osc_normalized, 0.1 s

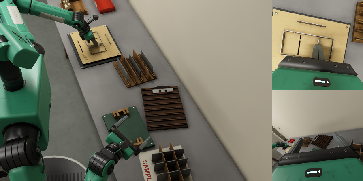R 491 -154 291, 68 72 -10, 66 -67 -33, 110. L 356 656 50, 41 11 -91, 25 -97 0, 0. Base. Camera 380 -934 1399, 9 66 -75, 99 -13 1

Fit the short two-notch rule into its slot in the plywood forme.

[0.000, 0.000, 0.000, 0.000, 0.000, 0.000, -1.00, 0.000, 0.000, 0.000, 0.000, 0.000, 0.000, 1.00, 0.000, 0.000, 0.000]
